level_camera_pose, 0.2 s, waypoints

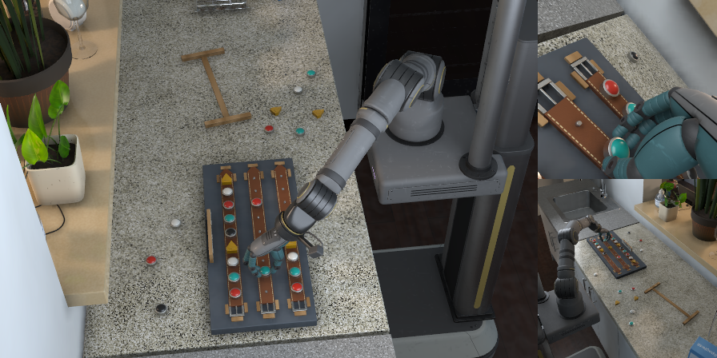R -47 1434 1117, 0 100 0, -100 0 -9, 18, tips 14 24 104, 20 54 105, 4 55 104. Base. Camera 1481, -2 72 69, 100 3 0
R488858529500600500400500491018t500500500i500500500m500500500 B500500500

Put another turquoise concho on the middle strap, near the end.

R488859529500600500400500491003t501512496i499494498m501494498
